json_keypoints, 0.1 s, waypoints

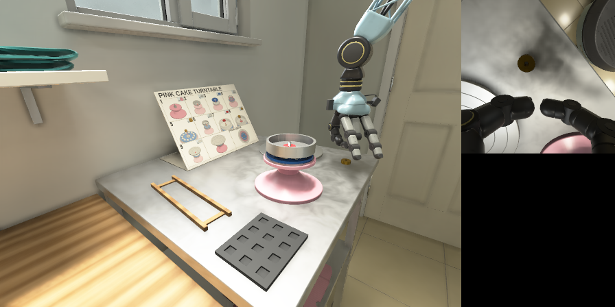R 597 -235 75, -1 1 -100, -81 59 1, 6, tips 0 -17 158, 30 124 157, 0 13 160, -30 124 157. Base. Camera 311 463 315, 73 -58 -35, -63 -77 -4
{"arm": {"points": [598.1, -235.9, 195.4, 607.6, -242.8, 75.3, 586.5, -227.5, 75.5], "thumb": [0.0, -16.8, 157.9], "index": [30.3, 124.1, 157.4], "middle": [0.0, 12.5, 159.5], "ring": [-30.3, 124.0, 157.4]}, "base": [0.0, 0.0, 0.000]}

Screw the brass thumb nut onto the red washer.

{"arm": {"points": [598.3, -236.2, 195.0, 607.3, -242.8, 74.9, 587.0, -228.0, 75.2], "thumb": [0.0, -16.9, 158.0], "index": [30.3, 124.6, 157.0], "middle": [0.0, 15.3, 159.8], "ring": [-30.3, 124.4, 157.1]}}
